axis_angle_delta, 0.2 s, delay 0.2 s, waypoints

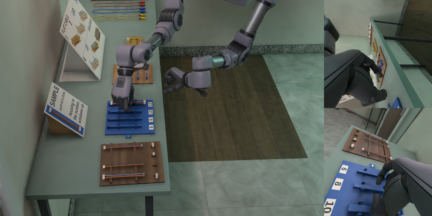R 700 -27 56, -8 11 -99, 94 35 -3, 10, tips 16 29 108, 22 64 110, 5 44 74, -11 40 66, -27 38 59. L 502 11 64, 40 -63 -67, 76 64 -15, 15, tips 15 -26 124, 22 -68 126, 5 -43 75, -11 -40 66, -27 -37 59. Base. Camera 1697 912 1146, -62 -48 -62, -62 79 1

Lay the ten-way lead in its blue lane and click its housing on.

right position: 0.1 0.0 0.0; thumb: 0.0 0.0 0.0; index: 0.0 0.0 0.0; middle: 0.0 0.0 0.0; ring: 0.0 0.0 0.0; little: 0.0 0.0 -0.1
left position: 0.2 0.1 0.0; rotation: -0.02 0.49 0.87 0.3; gripper: 1.5; thumb: 0.0 0.1 0.0; index: 0.0 0.0 0.0; middle: 0.0 0.0 0.0; ring: 0.0 0.0 -0.1; little: 0.0 0.0 0.0
base: 10.2 1.5 4.4
